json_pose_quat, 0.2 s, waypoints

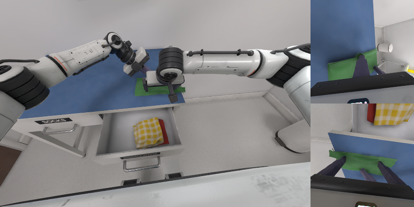R 528 -82 780, 54 -1 -84, 2 100 0, 127. L 605 -70 779, 3 -67 -74, 3 -74 67, 0. Base. Head -7 52. Camera 144 -9 1148, 62 -7 -78, -12 -99 0
{"right": {"position": [0.528, -0.082, 0.780], "rotation": [0.279, 0.010, 0.960, -0.003], "gripper": 0.127}, "left": {"position": [0.605, -0.070, 0.779], "rotation": [0.359, 0.933, 0.021, 0.007], "gripper": 0.000}, "base": [0.000, 0.000, 0.000], "head": [-0.121, 0.902]}

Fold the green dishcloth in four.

{"right": {"position": [0.523, -0.081, 0.778], "rotation": [0.275, 0.008, 0.962, -0.002]}, "left": {"position": [0.605, -0.069, 0.776], "rotation": [0.357, 0.934, 0.022, 0.007]}}
